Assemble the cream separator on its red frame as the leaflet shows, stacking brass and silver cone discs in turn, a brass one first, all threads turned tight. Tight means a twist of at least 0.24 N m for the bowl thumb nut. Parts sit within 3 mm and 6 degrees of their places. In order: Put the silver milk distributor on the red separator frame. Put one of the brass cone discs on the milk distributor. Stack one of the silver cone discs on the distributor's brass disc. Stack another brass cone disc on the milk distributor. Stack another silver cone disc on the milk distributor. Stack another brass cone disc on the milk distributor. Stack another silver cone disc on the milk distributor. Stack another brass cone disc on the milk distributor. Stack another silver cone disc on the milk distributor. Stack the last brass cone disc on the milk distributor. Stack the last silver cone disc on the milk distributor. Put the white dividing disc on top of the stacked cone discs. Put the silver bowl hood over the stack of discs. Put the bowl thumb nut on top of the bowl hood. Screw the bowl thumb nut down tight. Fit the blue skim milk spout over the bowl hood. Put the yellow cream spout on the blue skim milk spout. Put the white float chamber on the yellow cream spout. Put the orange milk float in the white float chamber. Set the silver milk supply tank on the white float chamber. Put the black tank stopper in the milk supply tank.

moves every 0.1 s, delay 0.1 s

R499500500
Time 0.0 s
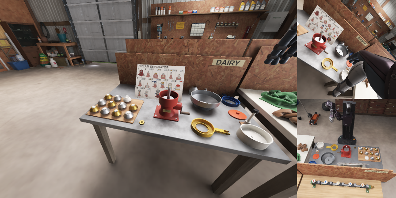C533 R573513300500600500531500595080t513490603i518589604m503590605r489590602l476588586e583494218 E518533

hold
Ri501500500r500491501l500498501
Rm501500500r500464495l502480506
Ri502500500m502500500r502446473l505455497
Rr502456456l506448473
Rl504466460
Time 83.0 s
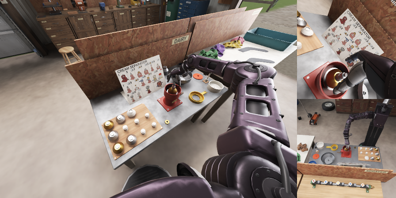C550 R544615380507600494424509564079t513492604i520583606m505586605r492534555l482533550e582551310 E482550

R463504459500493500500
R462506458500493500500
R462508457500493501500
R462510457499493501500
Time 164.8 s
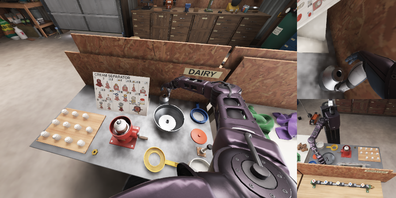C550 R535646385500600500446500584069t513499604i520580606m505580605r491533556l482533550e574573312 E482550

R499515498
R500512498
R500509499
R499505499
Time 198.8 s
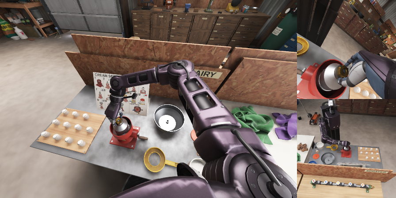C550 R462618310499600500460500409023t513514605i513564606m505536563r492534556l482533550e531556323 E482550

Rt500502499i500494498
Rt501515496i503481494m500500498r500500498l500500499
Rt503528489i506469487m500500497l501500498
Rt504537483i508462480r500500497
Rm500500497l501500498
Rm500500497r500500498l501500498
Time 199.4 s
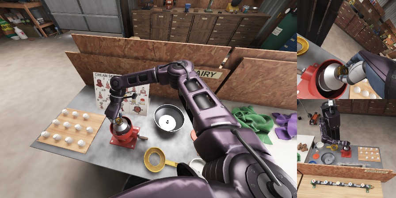C550 R462618310499600500460500409011t513522605i512556606m505537560r492534553l483533548e531556323 E482550

Rt503535483r500500498
Rm500500497r500500498l500500498
hold
Rm500500497r500500498l500500498
R500499499501504500500
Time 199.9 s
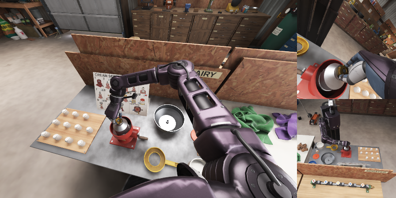C550 R462618310499600500460500409011t513522604i512556606m506537556r492534551l482533546e531556323 E482550

R500499499500512499500t503534484m500500498r500500498l500501498
R499499499500517500500
R499499499500519500500
R499499499500519500500i507464481m500501499r500501499l500501499
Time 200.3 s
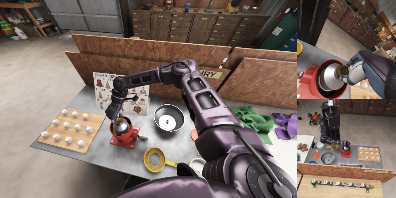C550 R462618310500600500444500417011t512522604i512556606m506537554r492533549l482534544e534555323 E482550

R499499499500519500500e512489501
R499499499500519500500t505533485i507465482
R500499499500519500500
R500499499500519500500r499501499
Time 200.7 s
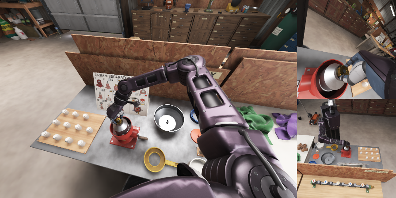C550 R462619310500600500423500437012t511522604i513556606m506538553r492534548l482535543e539552323 E482550

R499499499500519500500e503481499
R499499499500519500500
R500499499500519500500
R499499499501519499500
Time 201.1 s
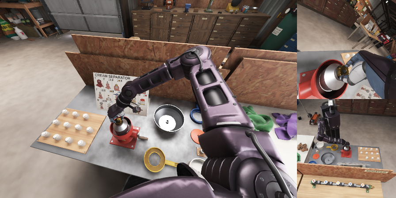C550 R462619310500600499408499461012t511522604i513556606m506538553r491535547l482535543e541545323 E482550

R499500500501518499500e482466493
R500500499500517500500e486475493
R500500498499516500500
R500500499499515499500
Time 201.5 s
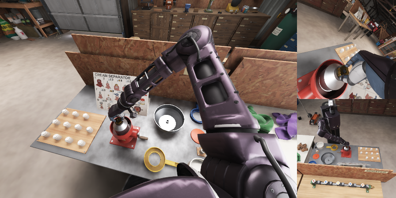C550 R462618310500600500401500485012t510522604i513556606m506538553r491535547l482535543e535532321 E482550

R500499500500517499500
R500499500500519500500t509533485i507466483r500501499
R500499500500520500500
R500499499500520500500
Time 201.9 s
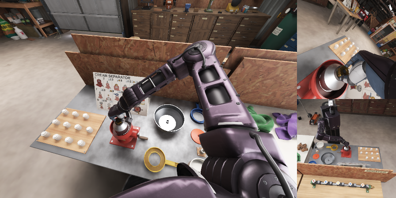C550 R462618310500600499401500511012t511522604i513555606m506538553r491536547l482535543e542541323 E482550

R500499499501520500500
R500499500500519500500
R500499499500519500500i507467484
R500499499500519500500
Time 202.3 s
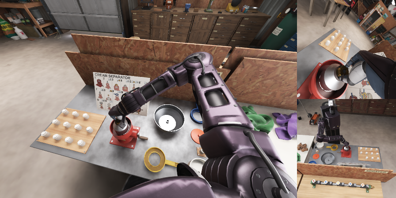C550 R462618310499600499408500538012t512522604i512555606m506538553r491536547l482535543e544549323 E482550

R500499499500519499500e490506501
R500499499500519499500
R500499499500519500500e485500500
R501499499500520500500
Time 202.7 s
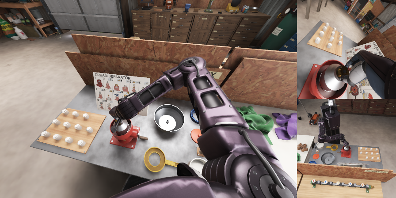C550 R462618310499600499422500562012t509522604i513556606m506538553r491536547l482535543e541553324 E482550

R501499499500520499500t511532486e481494500
R501499499500519499500e478484499
R501499500500515499500e480484498
R502499500500511499500t514532487i505468485e486488498
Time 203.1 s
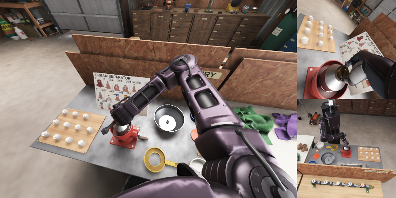C550 R462618310499600499443500582011t506522604i514555606m506538553r491536547l482535543e532549323 E482550

R502499500500508499500t516531487i505469485
R502499499500507499500t517531487i504470486e490493498
R502499499500507499500t517530488i504471487e490491498
R500499499500500500500t518530488e500500500
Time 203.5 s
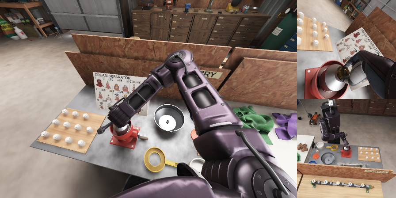C550 R462618310498600499451500587011t506522604i515555606m506538553r491536547l482535543e528546322 E482550

R500499499500497500500e505505501
hold
Rt519530487i505472487
hold
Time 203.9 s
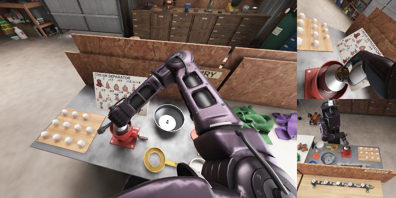C550 R462618310498600499448500585012t506522604i514554606m506538553r491536547l482535543e529548323 E482550

Rt517527490i504476490
Rt507512498i501489497
Rt500499500i501501500
Rt499498500i501503500
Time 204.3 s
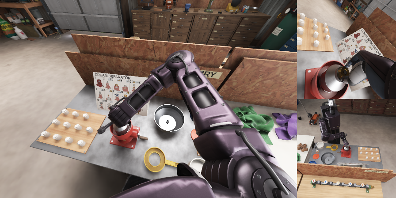C550 R462618310498600499448500585013t507520604i513555606m506538553r491536547l482535543e529548323 E482550

Rt500496500i501505500
Rt503488499i500513499m500499504r500499503l500500502
R500500499t505490500i500514499m500499506l500499503
Rt505494500i499511499m500499507r500498506l501498503
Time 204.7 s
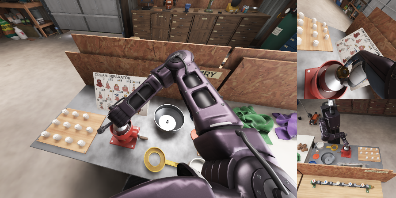C550 R462618310498600499449500586024t508513604i514564606m506537555r492535548l482535544e529548323 E482550

Rt503497501i499504500m500500505r500500504l500499504
R499495498t502493500i499506500m500500504r500500502e497489499
R499488499r500500502e495478497
R499484499l500500501e498475497
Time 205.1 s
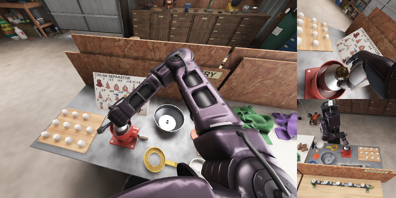C550 R462616310498600499449500586038t512505604i513575605m506536562r492534553l482533548e528543322 E482550

R500485498i500501500r500500502l501500501e498479496
R500490499r500500502
hold
Rl500500501
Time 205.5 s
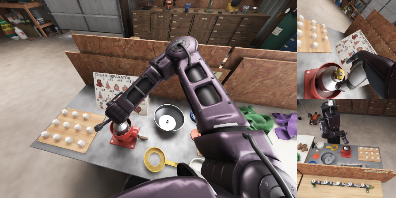C550 R462612310498600499449500586041t512503604i513576605m506536562r492534555l482533549e527538321 E482550

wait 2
Ri501501500m500500502
Rt500496501i503505501m499503516
Rt500491500i505510500m498516533
Rt500489499i505510499m499544539
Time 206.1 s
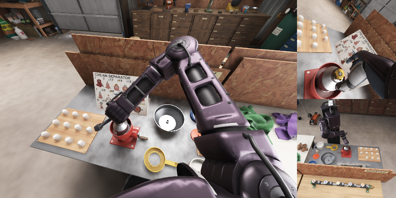C550 R462612310498600499449500586049t512498605i515581606m505539579r492534556l482533550e527538321 E482550

Rt500491498i505508498m500546527
Ri503504499m502538510
hold
Rm501508499
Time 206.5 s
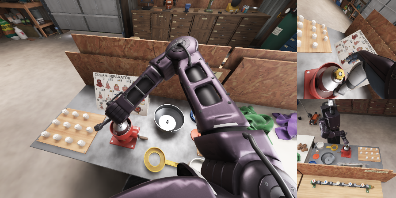C550 R462612310498600499449500586080t512490603i520589604m505587606r492534556l482533550e527538321 E482550

hold
Rm500501500
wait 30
R513501504t500517502i500486501m500489500e511493500
R527503509500501500500t500518502i500485501m500488500e525493501
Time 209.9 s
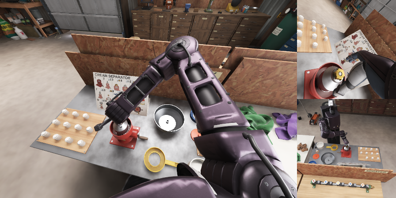C550 R463612310498600499449500586080t512490603i520589604m505589605r492534556l482533550e527538321 E482550

R540504514500502500500t500516501i500487500m500489500e541499502
R548506517500503500500t500511500i500489500m500488500e550502500
R551507519t500512500i500488500m500488500e556502496
R550508518500502499500t500514500i500488500m500488500e560511492
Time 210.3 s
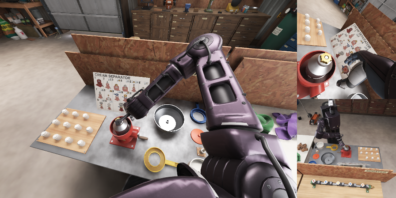C550 R480614317498600499451500587049t512510605i520570605m505573606r492534556l482533550e543536322 E482550

R550508518500502499500t500511500i500488500m500488500e568522486
R550508518500503499500t500510500i500489500m500488500e569527479
R551508519t500503500i500495500m500489500e567529470
R550509518501502500500t500504500i500496500m500494500e558525465
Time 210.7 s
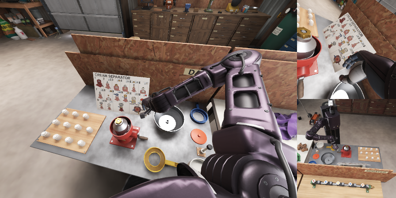C550 R502618326499600499454500589021t512523605i520555606m505558606r492534556l482533550e571544316 E482550

R549510518501503500500t501503499i500497499m500498499e551518463
R550510518t501512496i499493498m500495497r500500498l500500498e543513462
R550510519500502499500t500501500i500499500m500499500r500499500l501500500e536509462
R550510519500503499500t500498501i500502501
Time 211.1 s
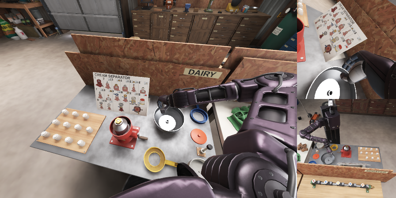C550 R524622334499600500457500590008t513530603i520550604m505552604r492534555l482533549e594552300 E482550

R549511519500503500500r500500501l500500501
R549513518500502500500
R549513518501502499500
R549514518501503499500
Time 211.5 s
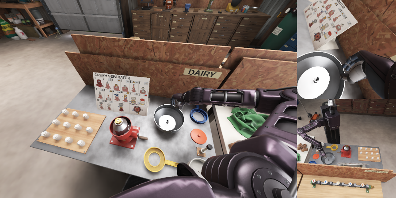C550 R546627342499600499460500592014t513526605i520553606m505553605r492534556l482533550e604555287 E482550

R548515518500503500500
R548516518500503500500
R547518518
R546520517500502499500
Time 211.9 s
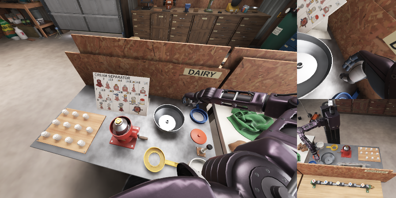C550 R569636351499600499464500593014t513526605i520553606m505553605r492534556l482533550e607556281 E482550

R543521517500502499500
R541522516501502499500e493510510
R537525514501502499500e492518510
R532530512501502499500e489525513
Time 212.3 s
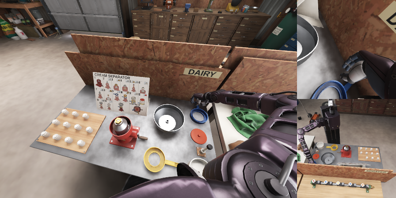C550 R585643358500600500466500594014t513526605i520553606m505553605r492534556l482533550e606557285 E482550

R523530508500502499500e489527509
R512526504e490524507
R503517501501501500500e494516503
hold
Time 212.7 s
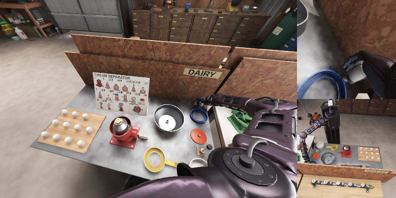C550 R594656361500600500469500595015t513526605i520553606m505553605r492534556l482533550e601568288 E482550

hold
hold
hold
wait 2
R498499499
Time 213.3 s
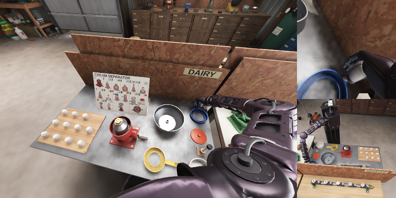C550 R594657361500600501469500595015t513526605i520553606m505553605r492534556l482533550e601570289 E482550

hold
hold
R498500500
R498506500499500500500
R497512501
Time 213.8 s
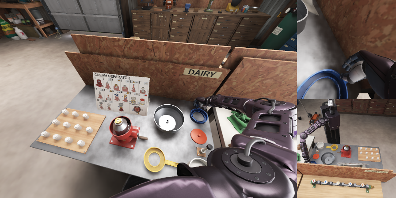C550 R594657361500600501469500595015t513526605i520553606m505553605r492534556l482533550e601570289 E482550

R497515501
R498515500
R499512499
R499508499
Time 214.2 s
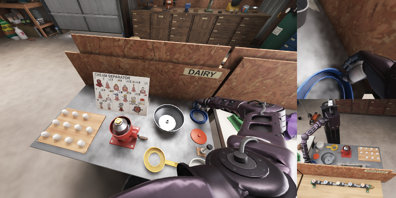C550 R593663361500600499469501595015t513526605i520553606m505553605r492534556l482533550e598575290 E482550

R499504499
hold
hold
Rt500506500i500494500m500495500
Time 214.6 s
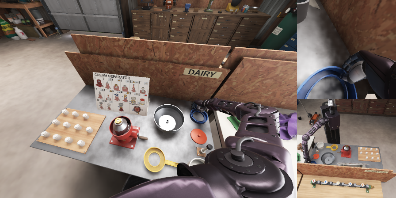C550 R594665361500600500469500595015t513526605i520553606m505553605r492534556l482533550e597578290 E482550

hold
Rt500506500i500494500m500495500
Rt500506500i500493500m500494500
Rt500506500i500494500m500495500
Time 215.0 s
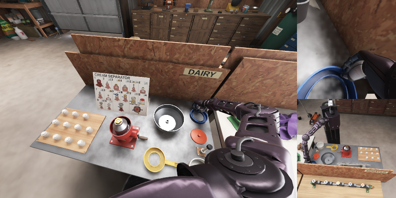C550 R594665361500600500469500595004t513531605i520547606m505548605r492534556l482533550e597578290 E482550

Rm500494499
Rt502516493i498492496m499493496r500500499l501500499
Rt504530483i496485492m499487491r500500497l501500498
Rt506539473i494481488m498483487
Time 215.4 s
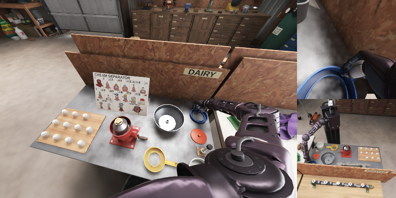C550 R594665361500600500469500595000t512534605i519544606m504545605r492534555l482533549e597578290 E482550

R499498500t507537475l500500498
R499491500t507536476i497478489m501483490r500500498l500500498
R498482500i495479489r500500498
R497475498500497500500r500500498l500500498
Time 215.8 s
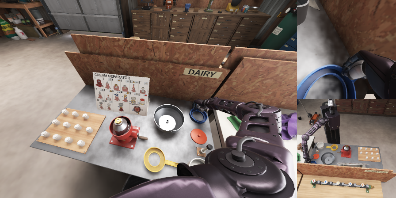C550 R593662361500600500469500595000t513535604i520544606m505545605r492534552l482533547e598575290 E482550

R495470495500493500500
R487463489500488500500m499483489r500500498l500501498
R477459482500485500500
R469461477500483500500
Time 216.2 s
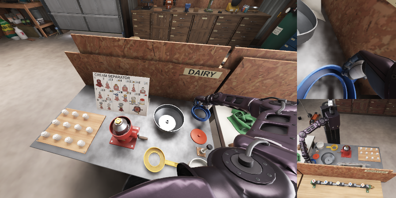C550 R590650358500600500457500590000t513535604i520544606m505544605r492534550l482534545e603567287 E482550

R463465475499482500500r500501498l500501498
R460470474499482500500
R458473473499483500500
R456475473499483501500
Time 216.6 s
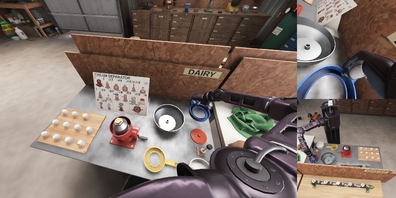C550 R575636348501600500436500577000t513535604i520544606m505544605r492534548l482535543e609558279 E482550

R455476474499483501500t505536476m499483489r500501499
R454478474500482500500
R454480475500482500500
R453482476499482501500
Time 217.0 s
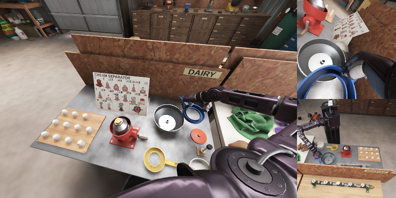C550 R557626337501600501418500558000t513535604i520544606m505544605r492535547l482535543e610555275 E482550

R452483476499482501500
R450484476499482500500
R450484477499483500500
R451485479500483500500
